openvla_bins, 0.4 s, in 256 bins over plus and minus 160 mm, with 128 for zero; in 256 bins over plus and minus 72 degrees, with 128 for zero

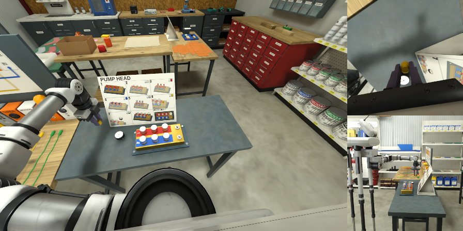R -404 32 618, -1 64 77, 8 -77 64, 21. Base. Head -7 50. Camera 607, 0 -65 -76

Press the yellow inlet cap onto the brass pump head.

202 133 117 128 128 128 29 128 128 128 128 128
